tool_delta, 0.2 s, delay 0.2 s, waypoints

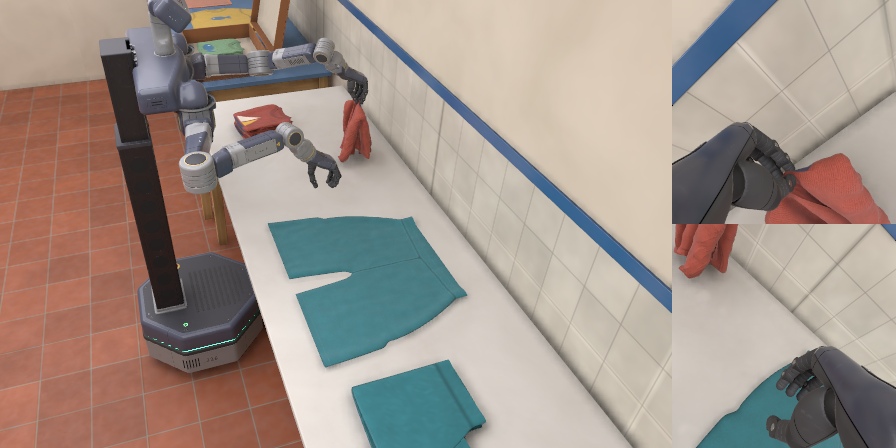R -29 1063 1577, 0 100 0, 91 0 42, 31, tips 15 24 124, 21 70 125, 4 70 125, -13 70 122, -27 72 110. L 96 977 2000, 6 100 3, -95 7 -29, 0, tips 17 -44 123, 21 -58 126, 3 -54 125, -12 -49 122, -28 -51 109. Base. Camera 1226, 1 62 79, 100 -1 0

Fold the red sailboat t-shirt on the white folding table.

R500500500500500500499t500500500i500500500m500500500r500500500l499499500 L501496500500501496501t501484493i499514495m501505497r500499500l500499500 B499500500
